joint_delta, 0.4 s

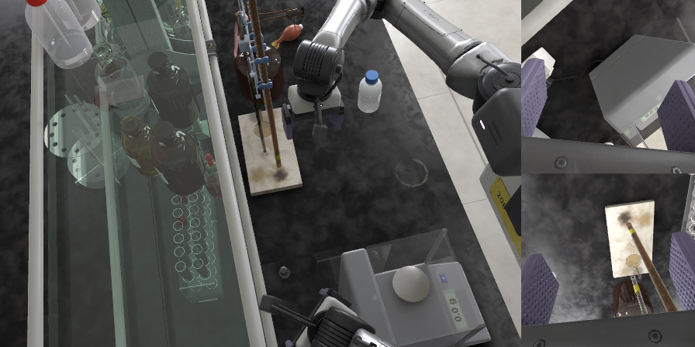R joints 82 73 -64 128 -81 97 -36, 397 -322 437, 11 13 -99, 99 3 12, 94. L joints 144 19 -146 111 150 -31 173, 496 83 456, 16 -37 -91, -75 -65 13, 94. Torso joints 508. Camera 526 268 1372, 0 -47 -88, -97 20 -11

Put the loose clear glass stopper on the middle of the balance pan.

R398491466520380343611500 L500500500500500499500500
